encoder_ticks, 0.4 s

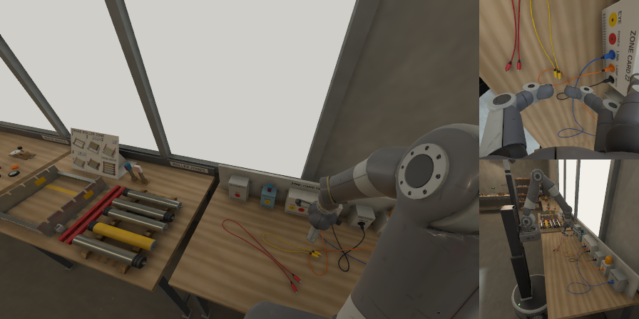R joints 15 14 10 131 -18 35 17, 469 -47 195, 8 -5 -100, 92 -39 9, 17, tips 0 -21 157, 30 124 157, 0 19 160, -30 124 157. Torso joints 869. Base. Camera 23 176 898, 75 17 -64, 22 -98 0
2216,2207,2166,3543,1838,2448,2247,17,0,-21,157,30,124,157,0,19,160,-30,124,157,869,0,0,2048

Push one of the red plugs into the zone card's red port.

2152,2189,2161,3551,1842,2476,2397,17,0,-22,158,30,124,157,0,20,160,-30,124,157,869,0,0,2048
